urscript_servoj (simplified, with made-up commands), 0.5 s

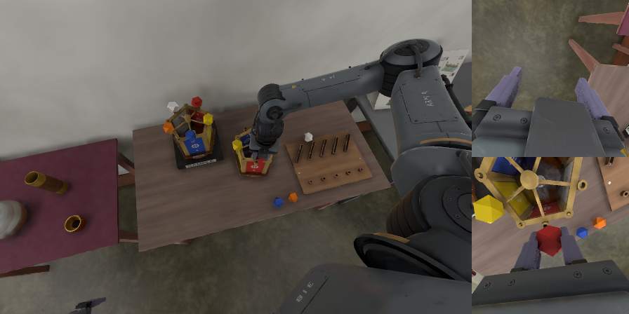R joints 72 64 -100 114 -69 -17 7, 368 -328 243, 0 0 -100, -76 -64 0, 35. L joints -10 7 12 111 38 -105 7, 341 399 195, 1 0 -100, 82 -58 0, 94. Torso joints 638. Base. Camera 203 -41 957, 29 -28 -92, -69 -72 0
right: servoj([1.2641, 1.1205, -1.7437, 1.9904, -1.2075, -0.3030, 0.1265])
right: rq_move(159)
left: servoj([-0.1822, 0.1302, 0.2051, 1.9378, 0.6711, -1.8326, 0.1221])
left: rq_move(0)
set_torso([0.638])
set_base([0.000, 0.000, 0.0000])

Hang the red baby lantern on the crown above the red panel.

right: servoj([1.2471, 1.0780, -1.7487, 1.9482, -1.1881, -0.3109, 0.0808])
right: rq_move(165)
left: servoj([-0.1818, 0.1297, 0.2062, 1.9378, 0.6710, -1.8333, 0.1211])
set_base([0.000, 0.000, -0.0001])
